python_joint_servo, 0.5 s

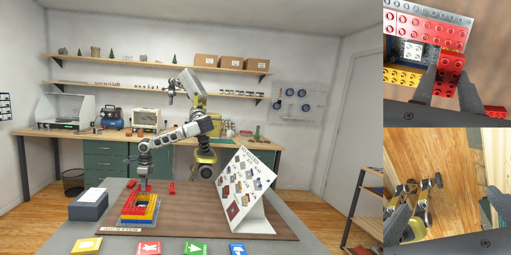R joints 9 126 20 104 -46 105 -156, 297 -358 1283, 0 0 -100, 0 -100 0, 110. L joints 34 98 -58 97 -86 66 3, 310 534 922, 0 0 -100, 4 -100 0, 30. Torso joints 468. Base. Camera 118 1319 1379, -2 -98 -18, -100 1 7
right.servo_j([0.155, 2.206, 0.348, 1.824, -0.803, 1.830, -2.719])
right.gripper.move(0.110)
left.servo_j([0.595, 1.705, -1.007, 1.699, -1.502, 1.152, 0.056])
left.gripper.move(0.030)
torso.move(0.468)
base.move(0.000, 0.000, 0.000)

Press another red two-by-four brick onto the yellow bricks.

left.servo_j([0.583, 1.695, -1.022, 1.692, -1.508, 1.124, 0.059])
left.gripper.move(0.020)
